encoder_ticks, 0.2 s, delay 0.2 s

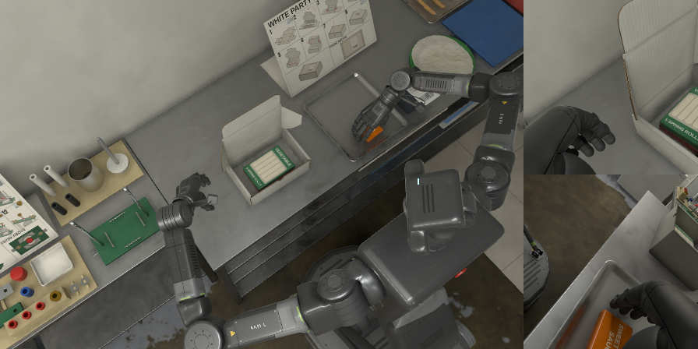R joints 74 63 -97 89 122 -58 -84, 410 -292 840, 0 -1 -100, -5 100 -1, 96, tips 15 -9 124, 21 102 125, 4 103 125, -12 104 122, -28 101 104. L joints 51 68 -43 97 95 -61 3, 488 313 1003, -10 -33 -94, -93 38 -3, 64, tips 15 -7 124, 21 -86 125, 4 -86 126, -12 -86 121, -28 -89 109. Torso joints 325. Base. Camera -43 423 2261, 36 -20 -91, -58 -81 -5
2888,2765,948,3056,3439,1389,1087,96,15,-9,124,21,102,125,4,103,125,-12,104,122,-28,101,104,2628,2818,1561,3146,3131,1353,2080,64,15,-7,124,21,-86,125,4,-86,126,-12,-86,121,-28,-89,109,325,0,0,2048

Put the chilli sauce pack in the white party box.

2885,2765,948,3055,3438,1392,1085,87,15,-3,125,21,98,126,4,100,125,-12,101,122,-28,101,105,2628,2818,1561,3146,3132,1353,2080,64,16,-7,124,21,-86,125,4,-86,126,-12,-87,122,-28,-89,109,325,0,0,2048
